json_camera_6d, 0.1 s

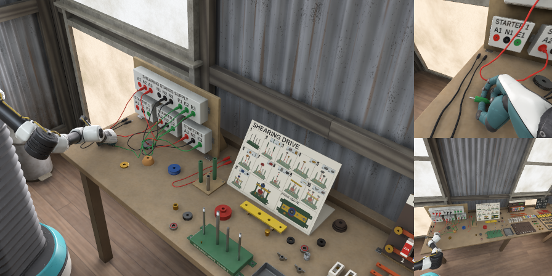R -504 25 2119, -35 51 79, 69 -43 58, 1, tips 18 34 106, 21 56 108, 7 44 64, -9 41 57, -21 41 52. Base. Camera 1271, 0 -81 -59
{"arm": {"position": [-0.504, 0.025, 2.119], "rotation": [-0.636, -0.744, 0.204, 0.689, -0.429, 0.584], "gripper": 0.001, "thumb": [0.018, 0.034, 0.106], "index": [0.021, 0.056, 0.108], "middle": [0.007, 0.044, 0.064], "ring": [-0.009, 0.041, 0.057], "little": [-0.021, 0.041, 0.052]}, "base": [0.000, 0.000, 0.000]}

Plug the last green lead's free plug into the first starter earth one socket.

{"arm": {"position": [-0.513, 0.009, 2.115], "rotation": [-0.552, -0.790, 0.265, 0.777, -0.373, 0.507], "gripper": 0.000, "thumb": [0.019, 0.043, 0.102], "index": [0.020, 0.048, 0.103], "middle": [0.007, 0.045, 0.062], "ring": [-0.010, 0.042, 0.057], "little": [-0.021, 0.041, 0.052]}, "base": [0.000, 0.000, 0.000]}
